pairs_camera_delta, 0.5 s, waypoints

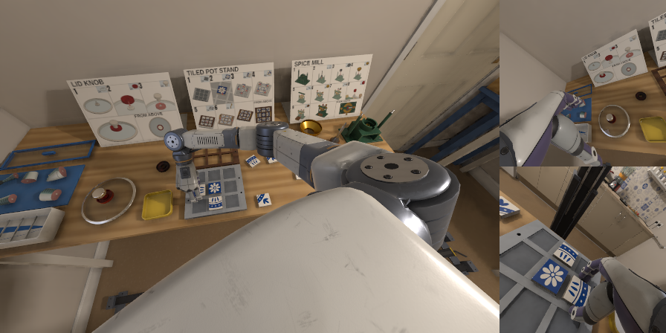R -212 96 683, 0 54 84, 17 83 -53, 56, tips 15 10 124, 24 81 125, 7 81 126, -10 43 56, -22 42 51. L -496 -19 265, 0 54 84, 57 69 -44, 96, tips 15 12 123, 21 -106 124, 4 -106 125, -13 -107 122, -28 -104 102. Base. Head -35 57. Camera 661, 0 -54 -84

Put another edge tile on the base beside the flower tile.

R: position x=+1 y=-8 z=-11 rotation rx=+0.0 ry=+0.1 rz=+0.2 grip=+9 thumb thumb_x=+0 thumb_y=-4 thumb_z=+0 index index_x=+0 index_y=+5 index_z=+0 middle middle_x=+0 middle_y=+7 middle_z=+0 ring ring_x=+0 ring_y=-2 ring_z=+7 little little_x=+1 little_y=-3 little_z=+7 | L: position x=+0 y=+0 z=+0 | base forward=+0 left=+0 turn_left=+0.0
